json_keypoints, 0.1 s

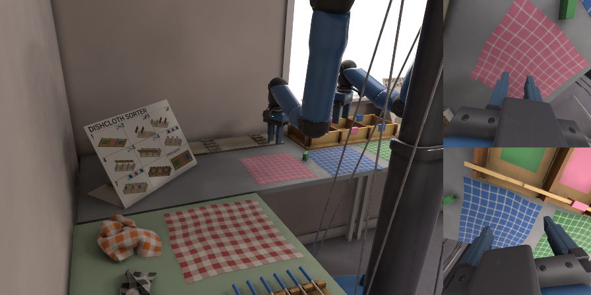R 464 -162 159, 0 0 -100, 50 -86 0, 93. L 420 186 112, 1 0 -100, -90 -44 0, 30. Base. Camera -795 819 629, 88 -29 -38, -31 -95 0
{"right": {"points": [463.0, -161.4, 278.7, 435.3, -112.9, 158.5, 491.9, -210.2, 158.9]}, "left": {"points": [418.9, 186.7, 232.2, 397.1, 175.5, 112.1, 442.1, 197.5, 112.3]}, "base": [0.0, 0.0, 0.000]}

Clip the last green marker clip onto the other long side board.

{"right": {"points": [464.1, -164.0, 277.8, 436.3, -115.1, 157.8, 492.8, -212.4, 157.8]}, "left": {"points": [420.1, 184.1, 232.2, 398.1, 173.3, 112.1, 443.2, 195.3, 112.3]}, "base": [-4.9, 10.8, 0.018]}
